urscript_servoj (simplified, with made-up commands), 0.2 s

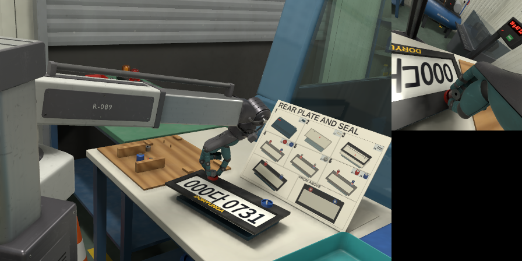R joints 40 80 252 23 -110 -141, 561 -362 879, 0 0 -100, -23 97 0, 16, tips 14 32 122, 24 63 123, 6 64 124, -9 31 78, -18 32 70. Torso joints 703. Base. Camera -648 -539 1444, 92 19 -34, 22 -97 8
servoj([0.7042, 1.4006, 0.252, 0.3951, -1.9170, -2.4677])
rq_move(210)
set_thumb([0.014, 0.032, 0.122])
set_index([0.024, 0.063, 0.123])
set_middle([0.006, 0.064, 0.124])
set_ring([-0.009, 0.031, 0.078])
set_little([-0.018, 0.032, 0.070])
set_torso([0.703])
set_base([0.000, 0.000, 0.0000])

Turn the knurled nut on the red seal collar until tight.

servoj([0.7612, 1.3924, 0.219, 0.5575, -1.7242, -2.1061])
rq_move(254)
set_thumb([0.017, 0.046, 0.117])
set_index([0.022, 0.055, 0.121])
set_middle([0.006, 0.055, 0.120])
set_ring([-0.008, 0.031, 0.074])
set_little([-0.017, 0.031, 0.066])
set_base([0.000, 0.000, 0.0005])
